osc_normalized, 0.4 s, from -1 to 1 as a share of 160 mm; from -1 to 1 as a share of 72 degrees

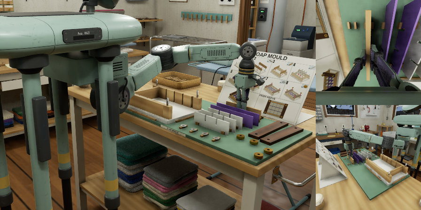R 754 -254 902, 0 0 -100, -100 10 0, 9. Base. Camera -531 -917 1354, 71 64 -31, 67 -74 1

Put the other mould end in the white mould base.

[-0.007, 0.002, 0.122, 0.000, 0.000, 0.000, 1.00, 0.000, 0.000, 0.000]
